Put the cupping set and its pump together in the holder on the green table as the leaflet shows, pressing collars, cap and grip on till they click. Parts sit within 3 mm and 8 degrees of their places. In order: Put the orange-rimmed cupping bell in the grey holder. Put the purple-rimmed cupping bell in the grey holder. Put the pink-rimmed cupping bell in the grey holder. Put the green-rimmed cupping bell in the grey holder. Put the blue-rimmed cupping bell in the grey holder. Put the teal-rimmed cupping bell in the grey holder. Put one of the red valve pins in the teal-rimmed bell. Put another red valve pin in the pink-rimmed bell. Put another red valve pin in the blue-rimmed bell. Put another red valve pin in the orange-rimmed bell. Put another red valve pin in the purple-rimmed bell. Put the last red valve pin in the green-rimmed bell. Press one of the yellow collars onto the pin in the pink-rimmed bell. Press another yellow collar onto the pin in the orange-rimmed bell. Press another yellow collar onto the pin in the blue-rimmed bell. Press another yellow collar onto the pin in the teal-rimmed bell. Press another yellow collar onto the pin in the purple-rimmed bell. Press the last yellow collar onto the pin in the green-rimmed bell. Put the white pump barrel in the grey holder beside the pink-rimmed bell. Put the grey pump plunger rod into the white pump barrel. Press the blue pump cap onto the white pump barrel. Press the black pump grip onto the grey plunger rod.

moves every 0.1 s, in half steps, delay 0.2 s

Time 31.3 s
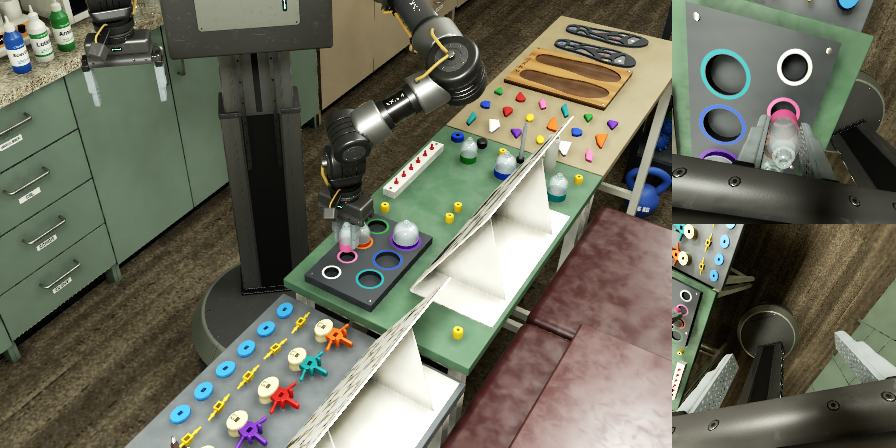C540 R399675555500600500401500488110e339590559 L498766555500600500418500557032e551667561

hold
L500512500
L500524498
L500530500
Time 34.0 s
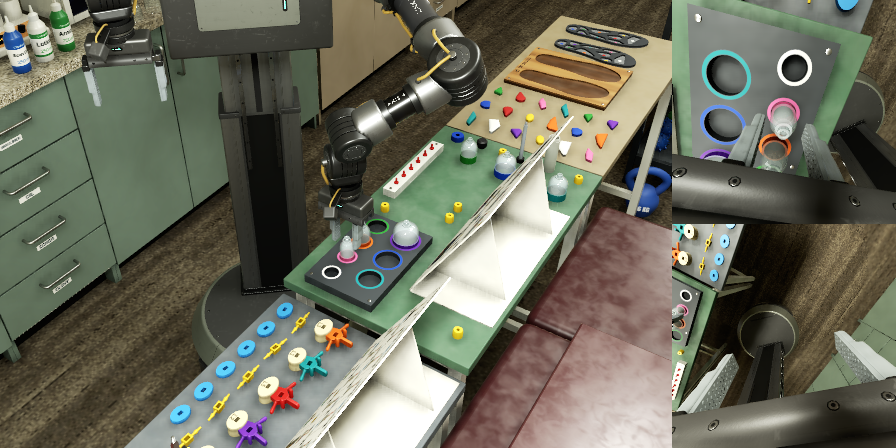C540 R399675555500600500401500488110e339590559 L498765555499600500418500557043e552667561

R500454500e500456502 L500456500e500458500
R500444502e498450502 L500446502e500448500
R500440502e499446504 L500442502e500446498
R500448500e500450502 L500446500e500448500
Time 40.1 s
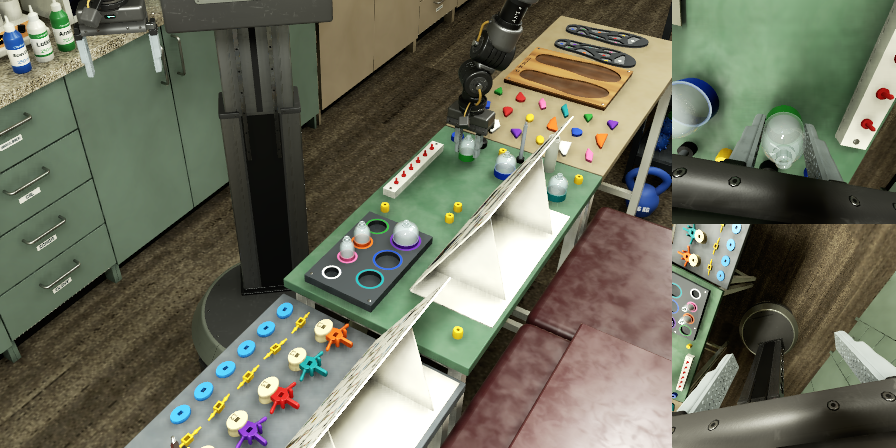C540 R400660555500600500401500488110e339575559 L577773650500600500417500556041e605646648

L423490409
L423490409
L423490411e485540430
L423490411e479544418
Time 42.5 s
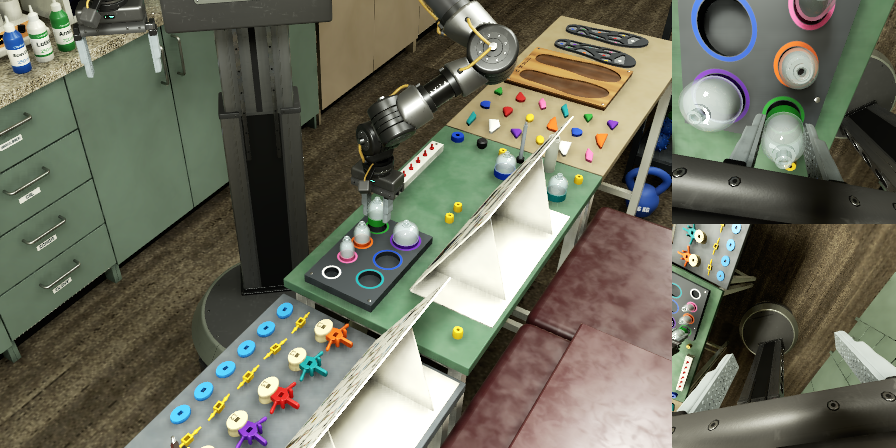C540 R399661555500600500401500488110e339575559 L516769580499600500418500557041e572671586

L500520500
L500516500
L500510500
L500504500
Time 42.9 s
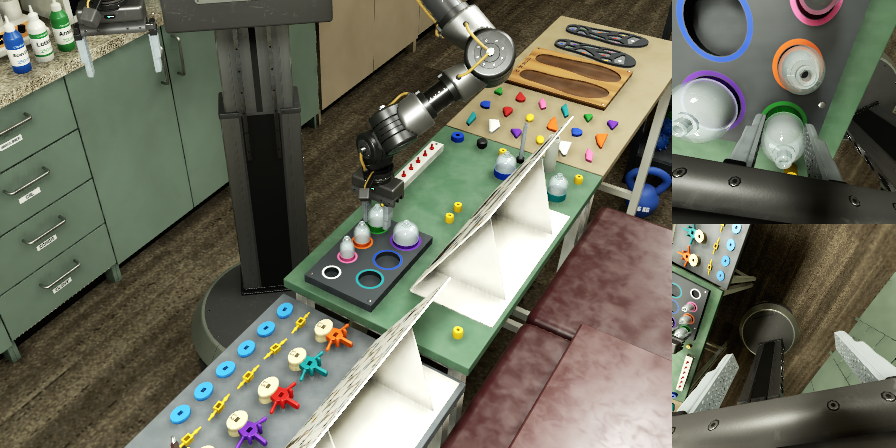C540 R399660555500600500401500488110e339575559 L516774580499600500418500557041e571674587

hold
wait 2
L500500500500500500514
L500500500500500500512
hold
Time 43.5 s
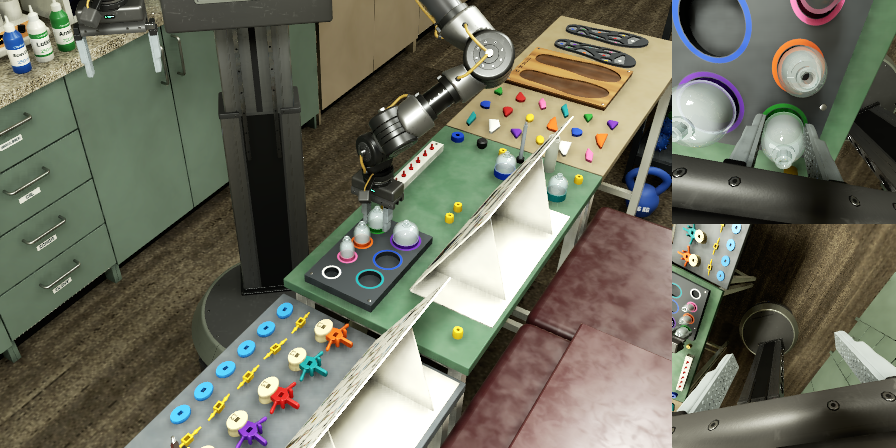C540 R399660555500600500401500488110e339575559 L516774580499600500418500557041e571674587

hold
hold
hold
L500488500e498490490
L500468500
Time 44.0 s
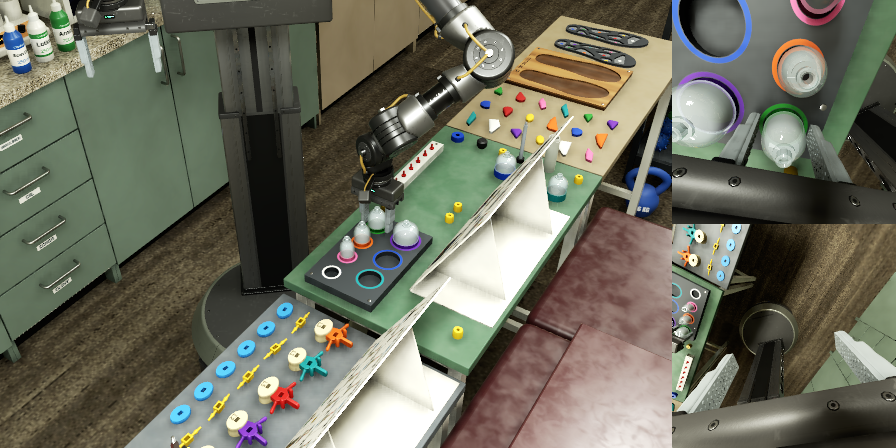C540 R399660555500600500401500488110e339575559 L516775580499600500418500557053e571674587

L509450505
L525444518
L550454533500500498519
L575470553
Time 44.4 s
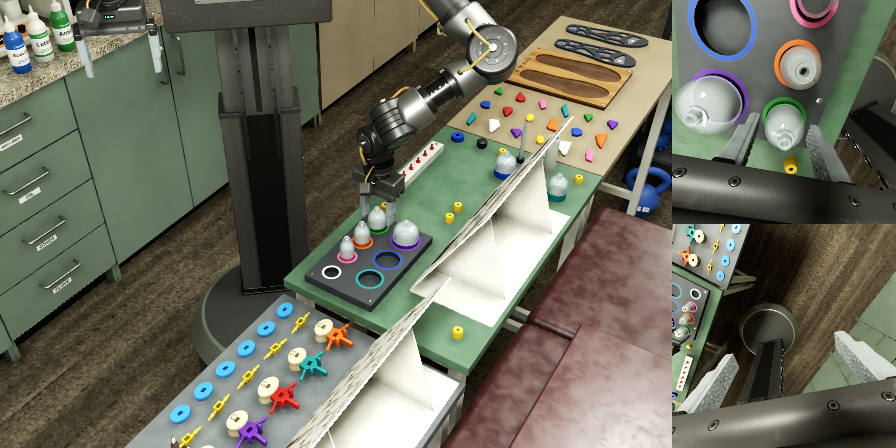C540 R399661555500600500401500488110e339575559 L517768581499600500418500557053e572671586

L595484564
L602490569
L602490571e580450609
L600490569
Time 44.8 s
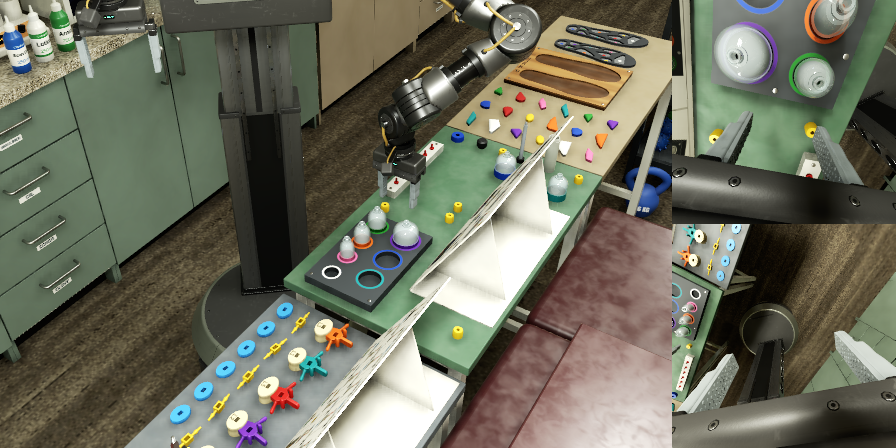C540 R399661555500600500401500488110e339575559 L531763590500600499418500557072e584665595

L600490569502500502500
L600490567
L600488567
L600488569
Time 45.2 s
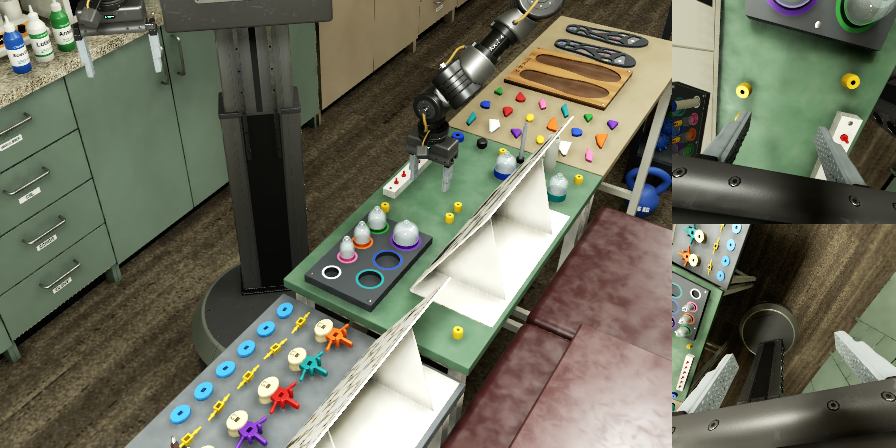C540 R399660555500600500401500488110e339575559 L550761603500600500418500557072e598655616

L600490569
L602490569
L600490567
L602488567
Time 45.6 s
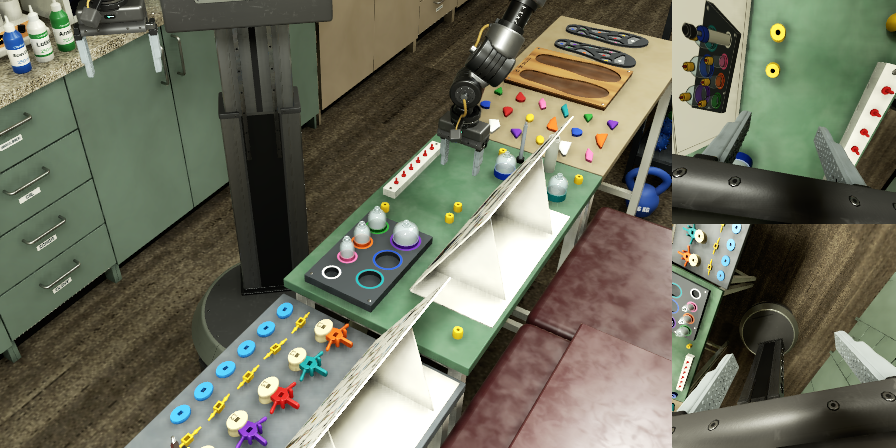C540 R400660555500600500401500488110e339575559 L569759615499600500418499557072e605644636

L600488567
L600490569
L586498559
L563512543
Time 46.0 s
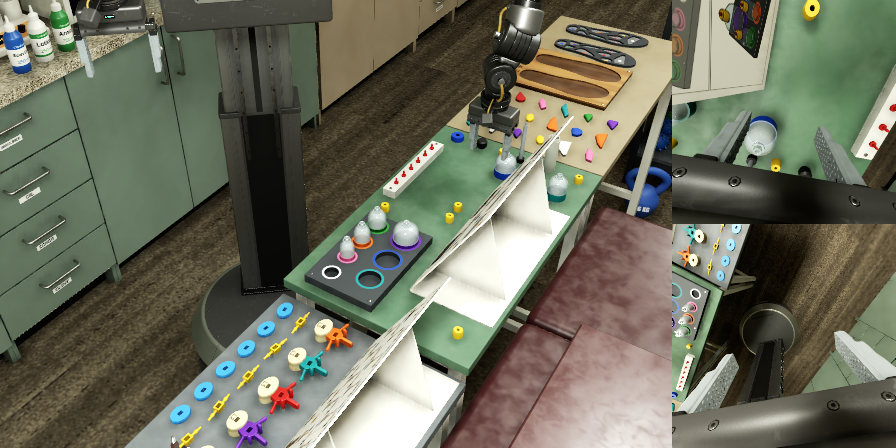C540 R399660555500600500401500488110e339575559 L588757628500600500418499557072e606633650

L536520525
L516514510
hold
hold
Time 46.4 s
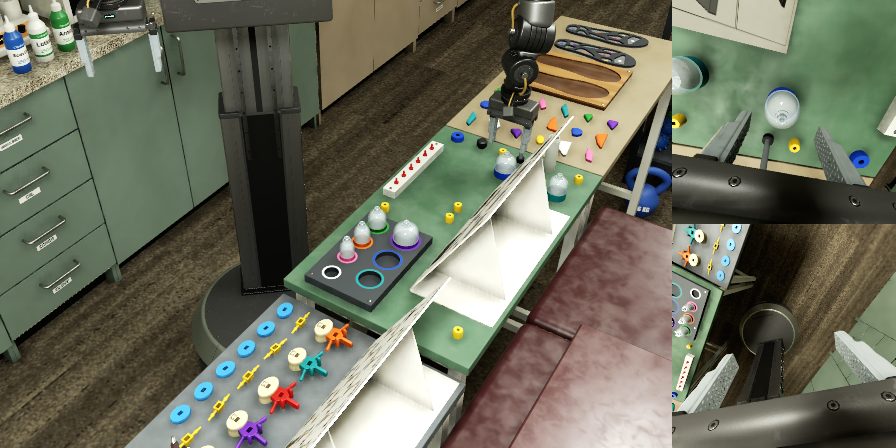C540 R399660555500600500401500488110e339575559 L599759635499600500418499557072e606629654

hold
L500520502500500500490
L502542502
L500562500
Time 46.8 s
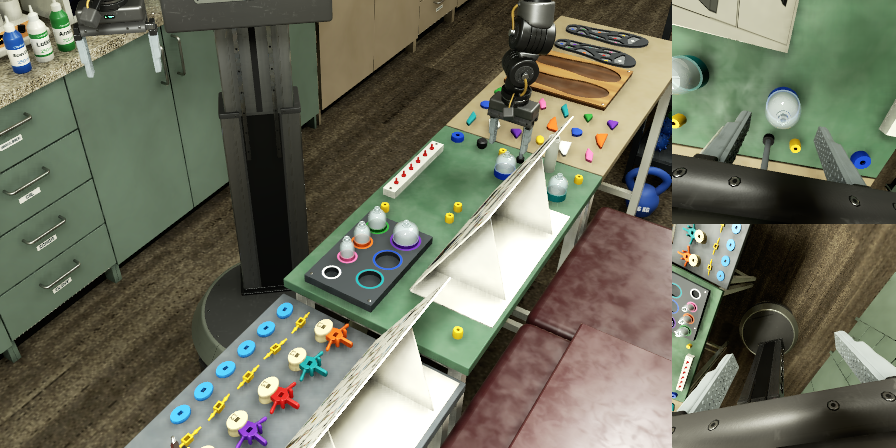C540 R399660555500600500401500488110e339575559 L599759635500600500418500557072e606630654

L500568498
L498564500
L500552500e493546469
L500532502e496528474
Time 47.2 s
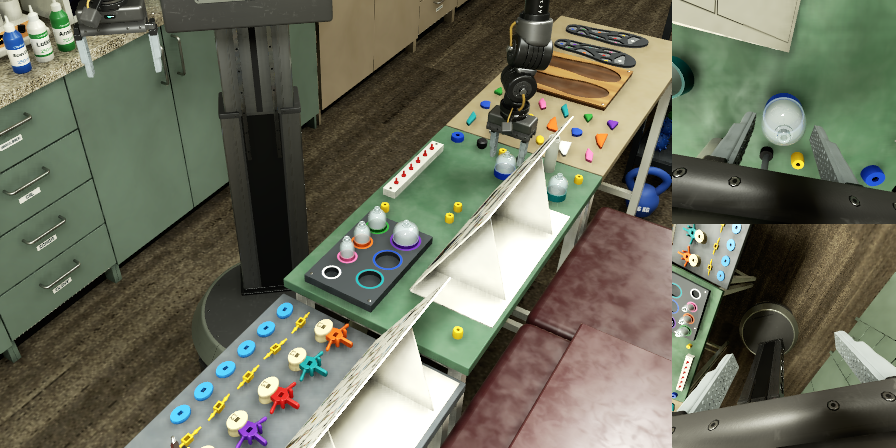C540 R400660555500600500401500488110e339575559 L599771635499600500418499557062e606638648

L500516500
hold
hold
L500500500500500500479
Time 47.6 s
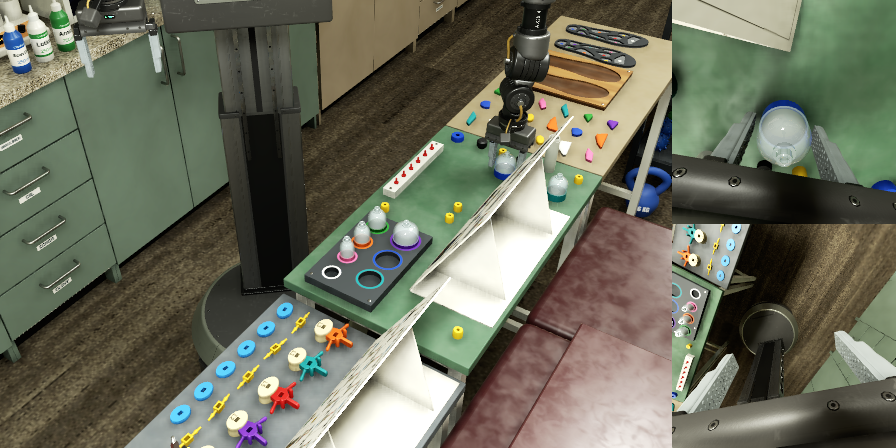C540 R399660555500600500401500488110e339575559 L599776635499600500418499557062e605644643

hold
hold
hold
L498496500
L498472498
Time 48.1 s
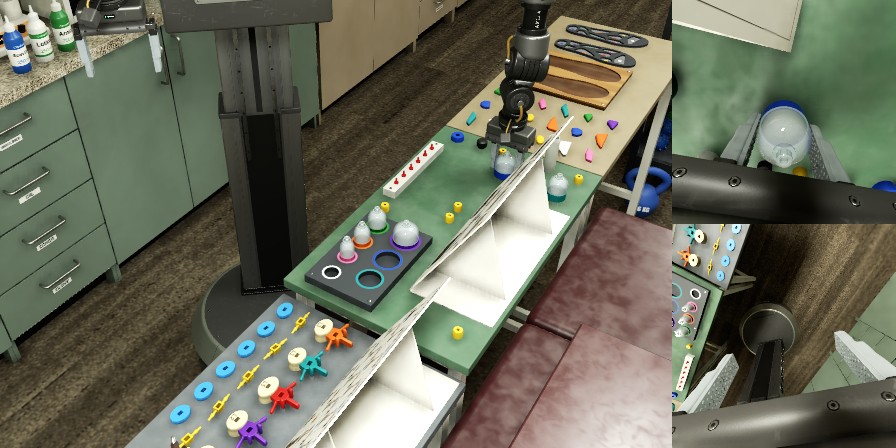C540 R399660555500600500401500488110e339575559 L599776635499600500418499557051e605645643

L495442495
L483414480
L466402465
L447408444
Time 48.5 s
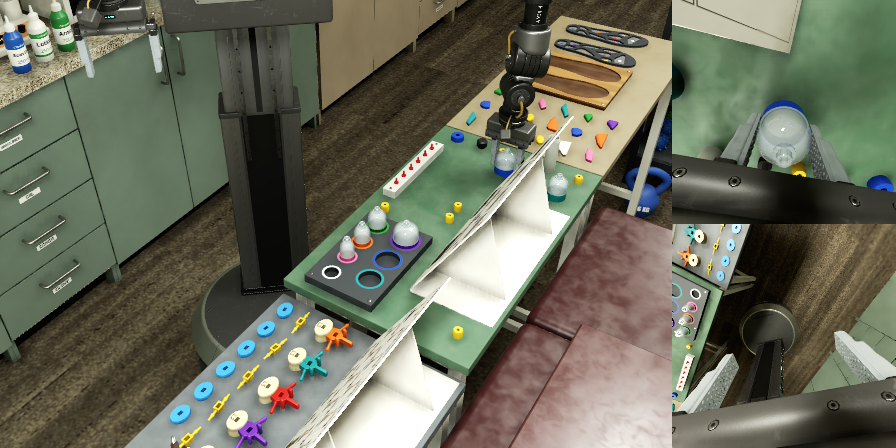C540 R400660555500600500401500488110e339575559 L599772635500600500418499557051e606640646

L434424429
L424446415
L419462410
L414476406500500500500
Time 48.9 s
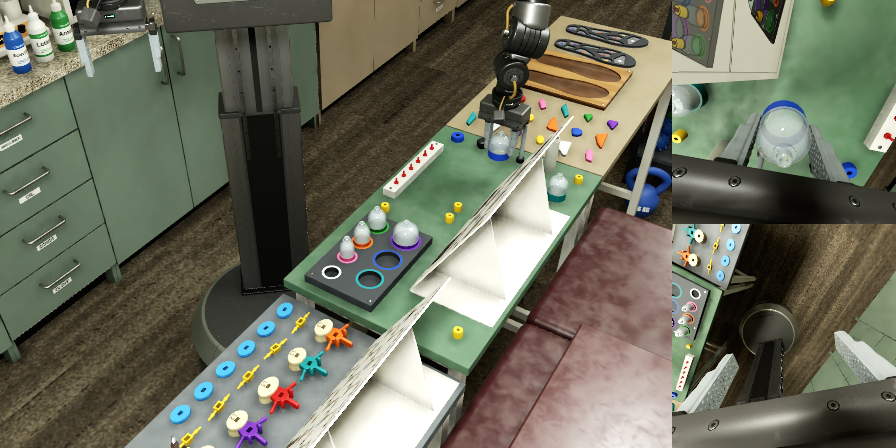C540 R399660555500600500401500488110e339575559 L591755626500600500418500557051e606630652

L412486407
L412492407
L412496405
L412498407e475546378
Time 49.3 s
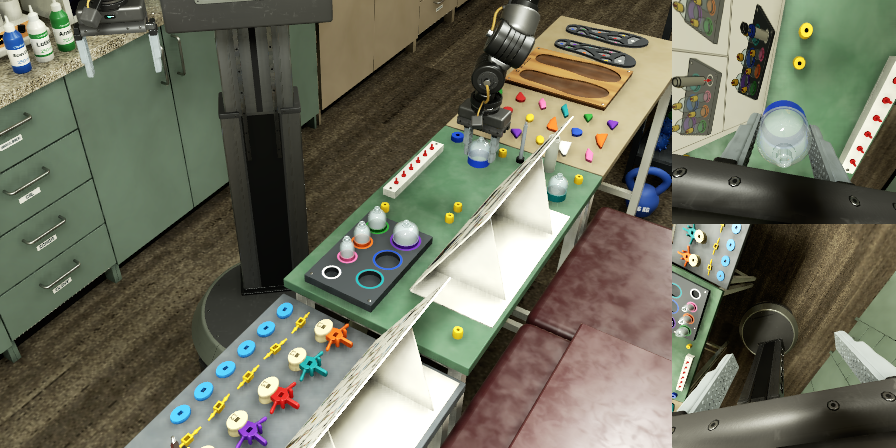C540 R400660555500600500401500488110e339575559 L575750610500600500418500557051e606636642

L412500405
L414500404
L412500407
L415500408
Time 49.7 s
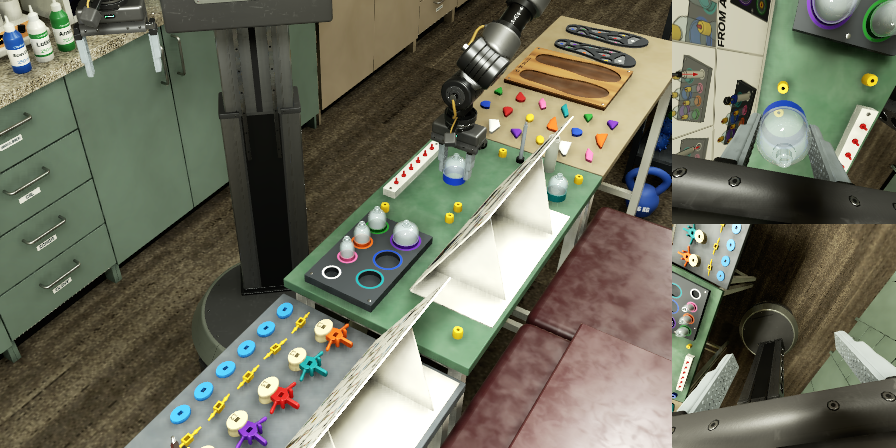C540 R399660555500600500401500488110e340575559 L559749592499600500418500557051e602645620

L412500407
L415504410
L418510414
L422522417e423524413
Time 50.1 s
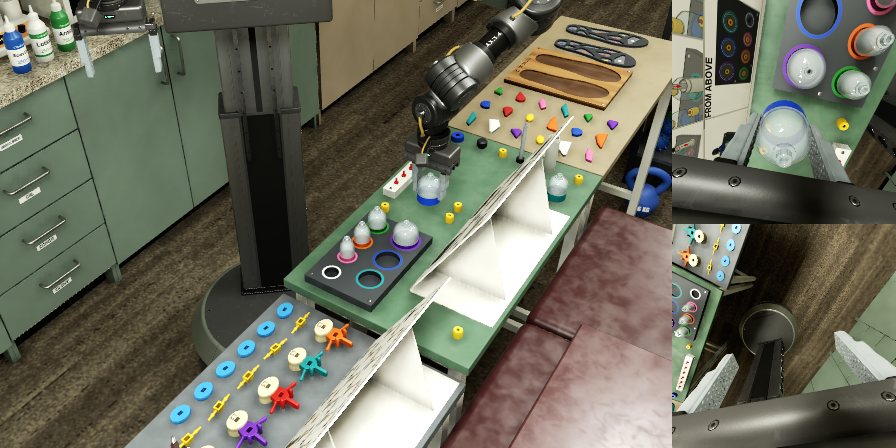C540 R399660555500600500401500488110e340575559 L542749575499600500418499557051e591652598

L430536426
L439552437
L454564451
L471570468
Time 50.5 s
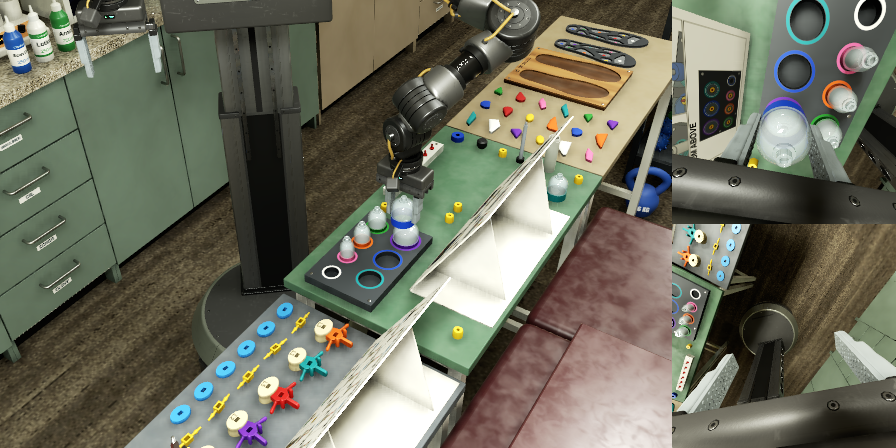C540 R399660555500600500401500488110e340575559 L527753559499600500418499557051e577657582

L485562484
L495542497
hold
hold
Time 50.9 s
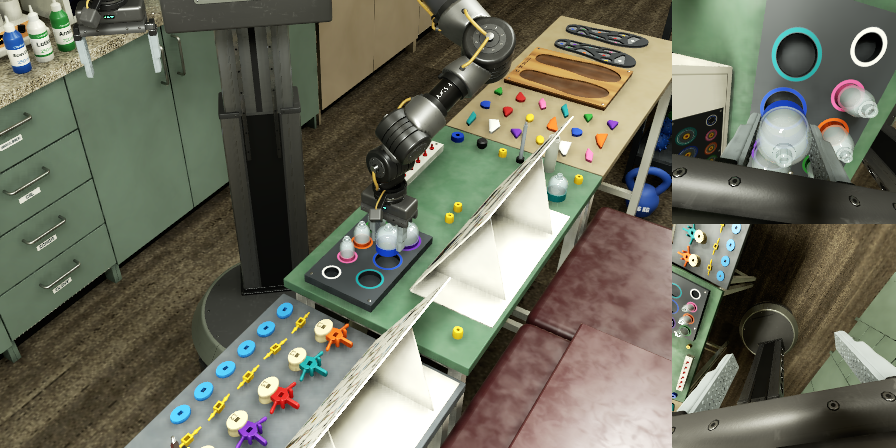C540 R399661555500600500401500488110e339575559 L521765552500600501418499557051e567665577

hold
hold
L502512500
L504526499
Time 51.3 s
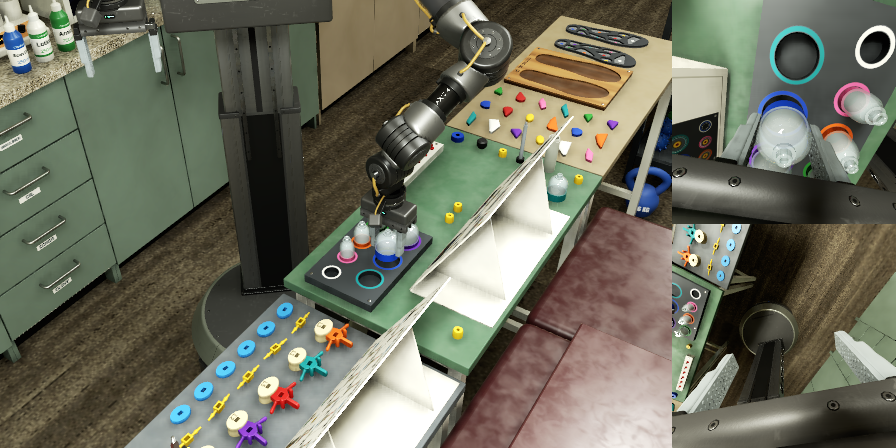C540 R399660555500600500401500488110e339575559 L520767552499600500418499557051e567666577

L502530500
L500524500
L500518500
L500516500
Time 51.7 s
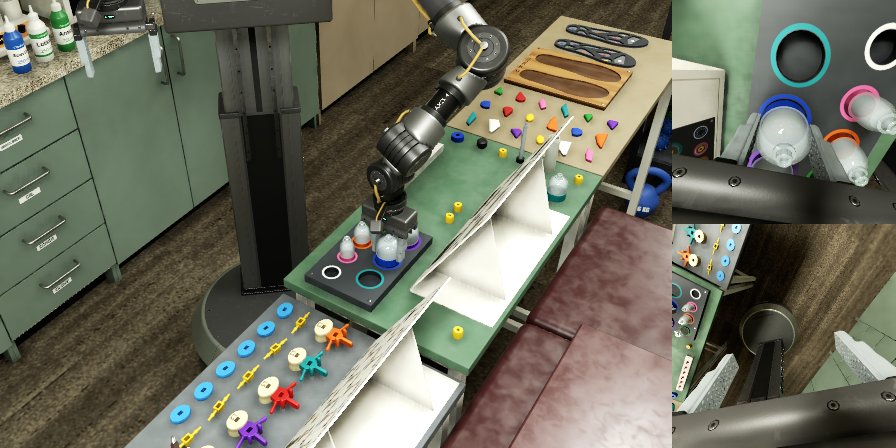C540 R399660555500600500401500488110e339575559 L521772552499600500418499557051e566668578

L500512500
hold
hold
hold
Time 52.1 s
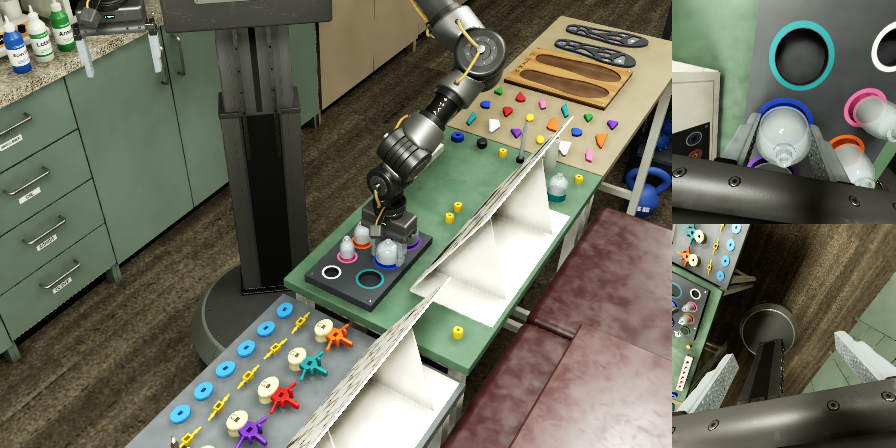C540 R399660555500600500401500488110e339575559 L521774551499600500418500557051e565670578

L500500500500500500515
L500500500500500500512
hold
hold
L500496502
